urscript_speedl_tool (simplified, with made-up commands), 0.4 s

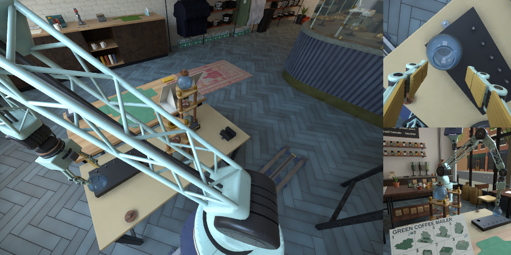R -551 740 325, 11 99 1, 14 -2 99, 82. Base. Camera 1661, 0 75 66, 100 0 0

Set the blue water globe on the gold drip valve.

speedl(in_tool([0.025, -0.019, 0.029, 0.02, 0.16, 0.01]), a=5)
rq_move(136)
set_base([0.000, 0.000, 0.000])
